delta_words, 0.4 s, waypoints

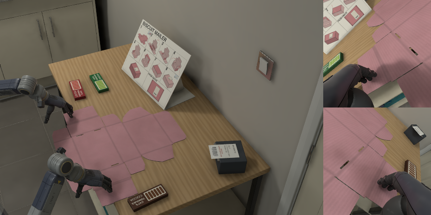R -269 1242 956, -8 100 -4, 89 9 45, 96, tips 15 -12 123, 21 106 124, 4 107 125, -13 107 122, -28 104 102. L -482 1241 1372, -8 100 -4, -88 -9 -46, 96, tips 15 12 123, 21 -106 124, 4 -106 125, -13 -107 122, -28 -104 102. Base. Camera 2092, 0 65 76, 100 0 0

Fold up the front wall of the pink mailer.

R up 10 away 10 ccw 2t500504501i500496501m500495500r500496500l500497502 L right 1 up 9 near 9 cw 2 tipright 2t500496501i500504501m500505500r500504500l500503502
